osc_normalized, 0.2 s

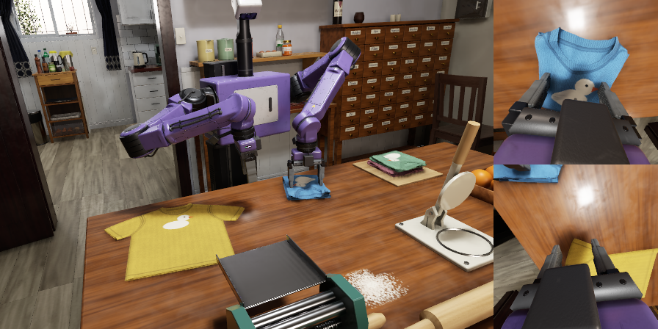R 421 -212 125, 0 11 -99, 96 -29 -3, 58. L 409 19 31, 0 0 -100, -45 -89 0, 94. Base. Camera 1282 -696 531, -82 45 -35, 50 87 -5

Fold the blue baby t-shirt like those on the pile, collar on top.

[-0.069, 0.089, -0.017, 0.010, -0.023, -0.036, -0.24, 0.015, 0.012, 0.097, 0.001, 0.000, -0.130, -1.00, 0.000, 0.000, 0.000]
